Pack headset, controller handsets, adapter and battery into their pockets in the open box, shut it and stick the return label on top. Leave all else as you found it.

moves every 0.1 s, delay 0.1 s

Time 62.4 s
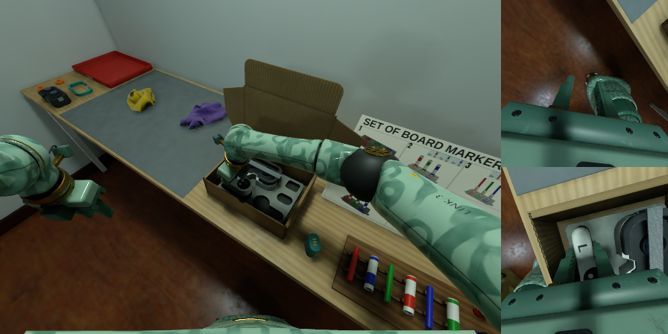C550 R484640352480597515556499583031e553569304 L411612308500599514600500500035e364544247 E500550

R503500500
hold
R500499500500501500500
hold
hold
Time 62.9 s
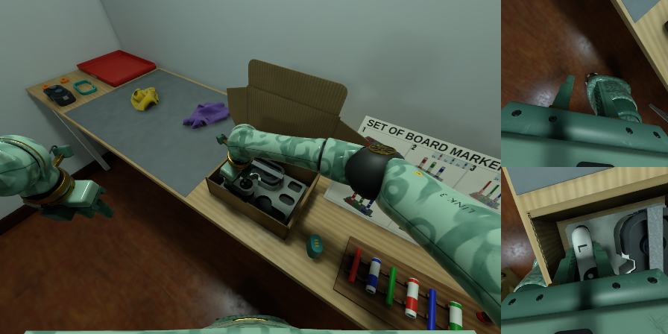C550 R486640352480597515557499582031e555569304 L411612308500599514600500500035e364544247 E500550

R499507499
R498513499500499499500
R499509499
R500502499
hold
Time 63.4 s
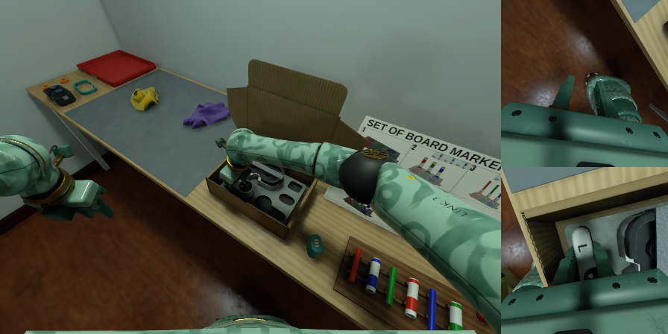C550 R485644352481597514556499583031e553570303 L411612308500599514600500500035e364544247 E500550

hold
hold
R500500500
R500501500
R500503500
R500504500
